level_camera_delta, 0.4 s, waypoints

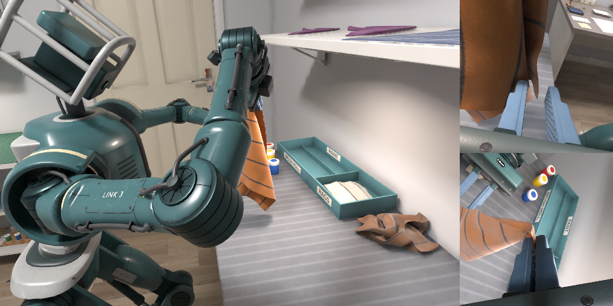R 53 171 695, 18 67 72, 41 -71 57, 2. L -15 360 742, 7 31 -95, -100 1 -7, 21. Base. Camera 498, -3 39 92, 100 7 0

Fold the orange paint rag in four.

R500500500500500500498 L493502492
